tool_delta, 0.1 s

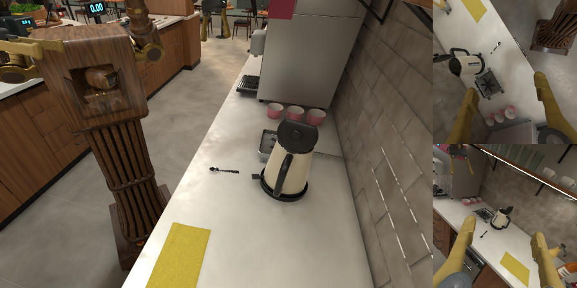R -379 147 510, 97 19 17, 20 -17 -96, 100. L -3 204 889, 5 92 -38, -79 27 55, 100. Camera 659, 1 64 77, 100 -1 0

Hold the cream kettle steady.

R499500500500500500500 L501501501
